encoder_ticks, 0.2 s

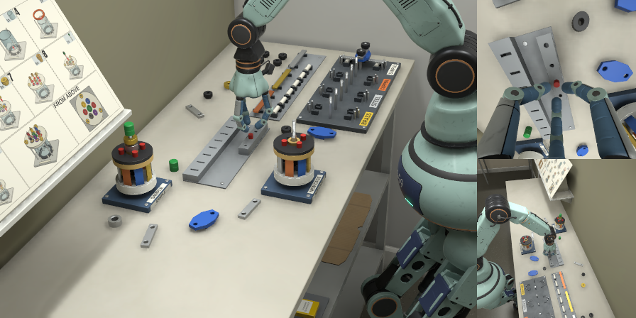R joints 26 26 110 6 37 -136, 405 -205 66, 0 0 -100, -27 96 0, 22, tips 0 -19 146, 16 9 146, -16 10 146. Torso joints 280. Base. Camera 636 1422 977, -10 -84 -52, -99 15 -4
2344,2344,3297,2112,2474,504,22,0,-19,146,16,9,146,-16,10,146,280,0,0,2048

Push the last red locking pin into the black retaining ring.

2343,2365,3300,2115,2450,502,21,0,-19,146,16,9,146,-17,10,146,279,0,0,2048
